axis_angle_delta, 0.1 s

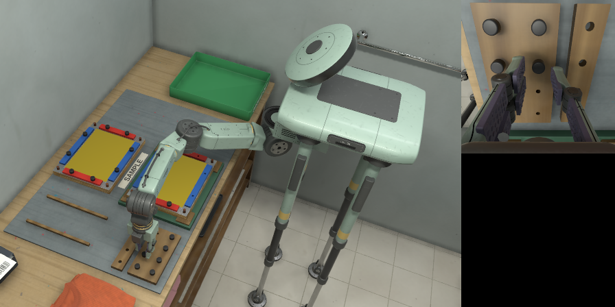R 495 576 75, 0 0 -100, 100 0 0, 31. Base. Camera 57 1330 1457, 17 -67 -72, -94 -34 10

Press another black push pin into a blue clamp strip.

position: 0.1 0.0 -0.3; rotation: 0.92 -0.37 0.10 0.2
base: 0.0 0.0 0.0
